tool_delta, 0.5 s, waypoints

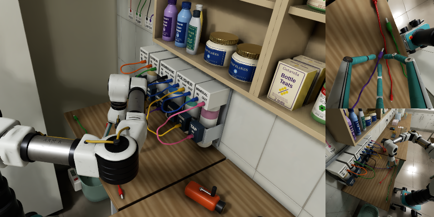R -130 729 800, -2 100 -5, -91 0 41, 29, tips 0 -21 200, 18 10 200, -18 10 199. Base. Camera 780, 4 54 84, 100 -8 0

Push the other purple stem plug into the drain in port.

R500502508500494497501t500500500i501500500m500500500 B500500500
